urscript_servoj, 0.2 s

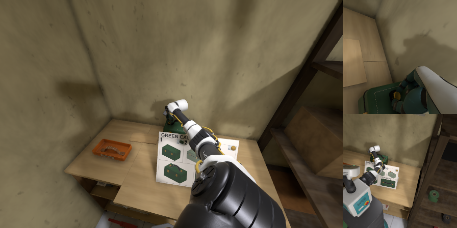R joints 26 49 55 46 -54 -6, 477 -663 946, 0 0 -100, 93 -36 0, 7, tips 15 31 125, 16 62 126, 6 43 74, -11 40 66, -21 39 60. Torso joints 451. Base. Head -54 37. Camera 42 -78 1568, 46 -65 -60, -81 -58 0
servoj([0.4599, 0.8528, 0.9620, 0.8008, -0.9476, -0.1012])
rq_move(237)
set_thumb([0.015, 0.031, 0.125])
set_index([0.016, 0.062, 0.126])
set_middle([0.006, 0.043, 0.074])
set_ring([-0.011, 0.040, 0.066])
set_little([-0.021, 0.039, 0.060])
set_torso([0.451])
set_base([0.000, 0.000, 0.0000])
set_head([-0.9510, 0.6406])

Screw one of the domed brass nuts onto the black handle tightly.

servoj([0.4273, 0.8280, 1.0137, 0.6372, -0.9516, 0.1606])
rq_move(255)
set_thumb([0.016, 0.043, 0.121])
set_index([0.017, 0.051, 0.122])
set_middle([0.006, 0.043, 0.072])
set_ring([-0.010, 0.040, 0.064])
set_little([-0.020, 0.039, 0.057])
set_base([0.000, 0.000, -0.0004])
